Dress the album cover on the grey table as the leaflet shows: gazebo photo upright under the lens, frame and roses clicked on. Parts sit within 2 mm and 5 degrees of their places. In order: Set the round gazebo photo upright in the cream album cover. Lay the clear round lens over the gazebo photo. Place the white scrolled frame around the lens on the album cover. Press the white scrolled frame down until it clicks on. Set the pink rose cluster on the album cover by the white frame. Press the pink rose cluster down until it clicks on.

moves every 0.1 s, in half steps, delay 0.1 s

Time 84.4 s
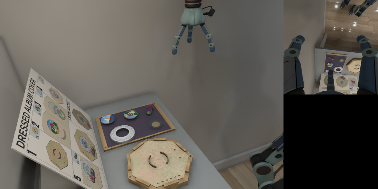C531 R543574462501600500493500400142t500418647i571541647m429541647e614468435

hold
B505500500
B518500500
B533500500
B542500500
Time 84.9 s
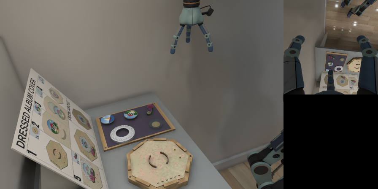C531 R537573462500600500493500400142t500418647i571541647m429541647e607468436

B539500500
B526500500
hold
hold
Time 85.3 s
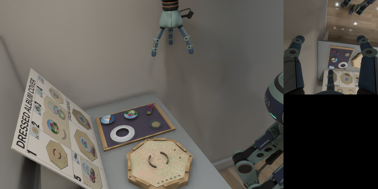C531 R523574463501600500493500400142t500418647i571541647m429541647e595468437

hold
hold
hold
hold
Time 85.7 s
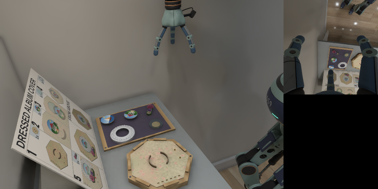C531 R525574463501600500493500400142t500418647i571541647m429541647e596468437

hold
hold
hold
R484510490500498500500t500503500i497498500m503498500
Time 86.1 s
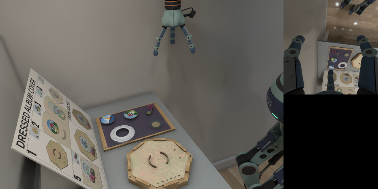C531 R525574463501600500493500400142t500418647i571541647m429541647e596468437

R471520480500496500500t500512500i490494500m510494500
R452532467500494500500i490494500m510494500
R434542455500490500500t500510499i491495499m509495499
R426548450500486500500t500507499i491495499m509495499
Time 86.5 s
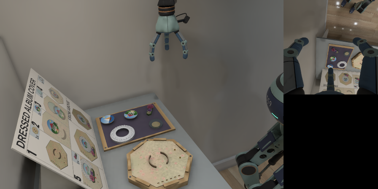C531 R515580456501600500498500400123t500430647i560534647m440534647e587473436

R423550448501484502500t500506500i490495500m510495500
R423550446499484503500t500505500i489494500m511494500
R425550448499484503500t500506500i489494500m511494500
R425552448501482502500t500507500i490494500m510494500
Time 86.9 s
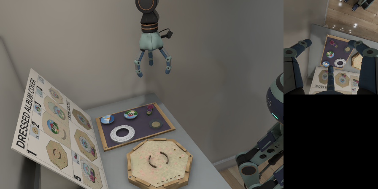C531 R499591445501600500510500400099t500438646i548528647m452528647e572485434

R426554450501482502500t500508500i496497500m504497500
R429560453499484503500t500509500i496497500m504497500
R432566456499488503500t500509500i496498500m503498500
R442572461499490503500t500509500
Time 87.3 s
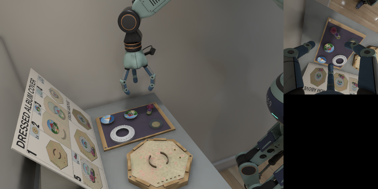C531 R483604435501600500521500402082t500449646i541524647m458524647e559500430

R455574470501494502500t500510499i484491497m517491497
R474560483t500503500i499500500m501499500
R489542493
R498522499i507504501m493504501
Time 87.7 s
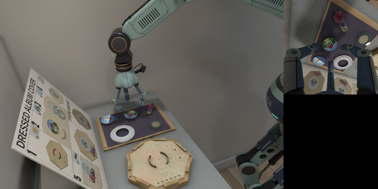C531 R477617431501600500524500403070t500455646i536521646m464521646e553512428

hold
hold
hold
hold
R499512504t500505500i496497500m504498500
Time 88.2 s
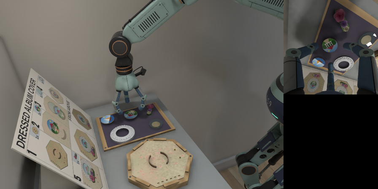C531 R477618430500600500524500403075t500455646i539523646m461523646e552512428

R500524508
R500532508t500505500m504498500
R501534504t500502500i498499500
R500526500t500506499i493496499m507496499
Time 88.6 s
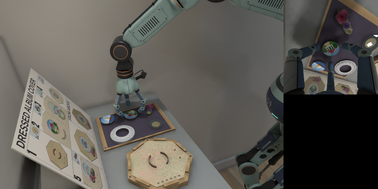C531 R477624432500600500524500403066t500460646i535520646m464521646e551516428

R500516500t500502500i497499500m503498500
R500508500t500507499i491495498m508495498
Rt500498501i502501501m498501501
R500500500
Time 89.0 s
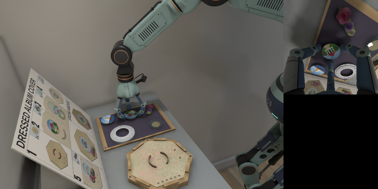C531 R477626432500600500524500403053t500465646i529517646m470517646e550517428

Rt500510501i493496501m508496501
Rt500504499i496498499m504498499
Rt500508498i490494497m510494497
Rt500503499i497499499m502498499
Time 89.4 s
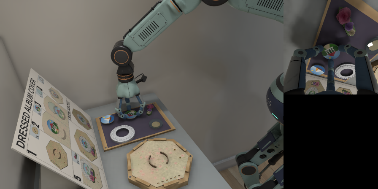C531 R477626432500600500524500403045t500469646i526515646m474515646e550517428

Rt500507499i494496499m506496499
Rt500506499i495497499m506497499
Rt500506499i494496498m507496498
Rt500505498i493496497m508496497
Rt500506498i491495497m509495497
Rt500507497i490495496m510495496
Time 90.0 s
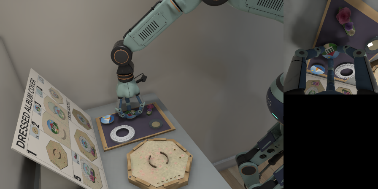C531 R477626432500600500524500403039t500474646i524514645m476513646e551517428

Rt500508497i489494496m511494496
R500494500t500509497i488493495m513493495
R501480497
R507466481500502500500
R517460455500510500500
R526466429500522500500
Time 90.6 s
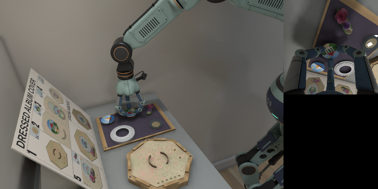C531 R478621429500600500522500403039t500473646i524513645m476513646e553512426

R534484412499534498500
R537496403498544499500
R538500400498552501500
R540498400500556500500
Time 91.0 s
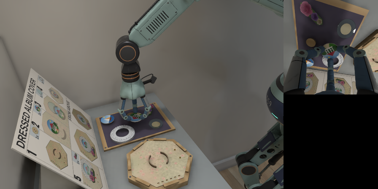C531 R485618410500600500495500400039t500473646i524513645m476513646e557505416

R540498398499558498500
R538498400497554499500
R539500402498550501500
R538502405498542501500
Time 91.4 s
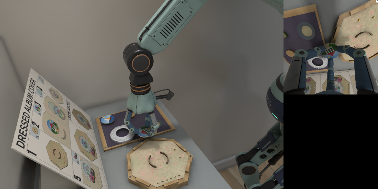C531 R494618388500600500456500410039t500473646i524513645m476513646e561502405

R536502407497530499500
R527506425499516498500
R516514451500506500500
R509516474
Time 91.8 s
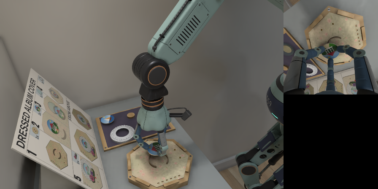C531 R500619370500600501439500420039t500473646i524513645m476513646e563502397

R504510492
R502504499
hold
hold
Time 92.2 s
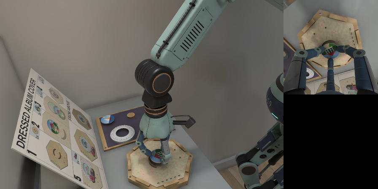C531 R501621369500600500439500421039t500473646i524513645m476513646e563503397

hold
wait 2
R496508499499504498500
R494516500501506497500
R496518501
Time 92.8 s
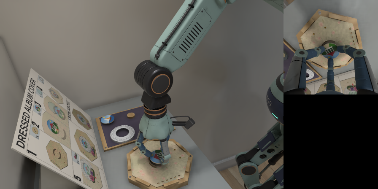C531 R500622369501600500437501422039t500473646i524513645m476513646e562505396

R500514500500502500500
R500508500t500504498i493496497m508496497
Rt500496500i502502500m499502500
Rt500490501i508505501m492505501
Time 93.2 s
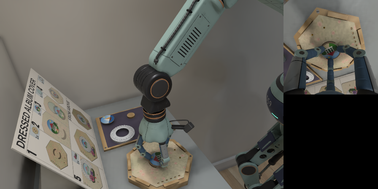C531 R500624369501600500437501423039t500473645i524513645m476513646e561506396

Rt500488501i509506501m490506501
Rt500487501m489508501
Rt500487502m488509502
Rt500497501m497503501
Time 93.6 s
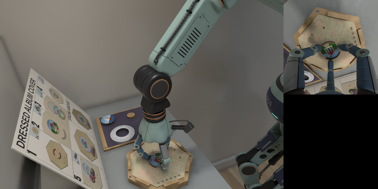C531 R500624369501600500437501423062t500460646i533519646m466520646e561506396

Rt500501500m501499500
Rt500503500
hold
hold
hold
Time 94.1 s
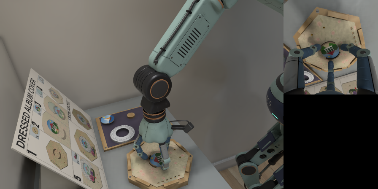C531 R500624369501600500437501423061t500462647i533519646m467519646e561506396

R500482506t500497500i502502500m498501500
R501468516
R501466546
R502476575500502500500
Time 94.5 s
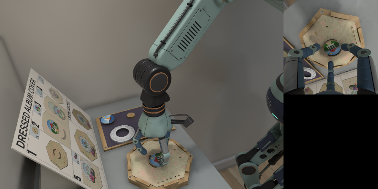C531 R501619373501600500437501423065t500459647i535520646m465520646e563502399

R501486592
R501496600500502500500
R502500602
R502500602502504499500
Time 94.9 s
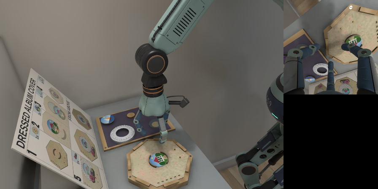C531 R501617394501600500436500423065t500459647i535521646m465520646e563496410

R500500596
R502506587
R502512562
R500516535
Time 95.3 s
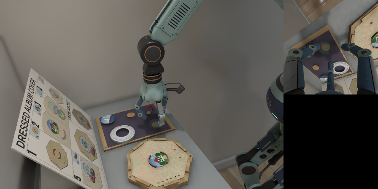C531 R502619412501600500435501424065t500459647i535521646m465520646e563495419

R500512515
hold
R500502500
hold
hold
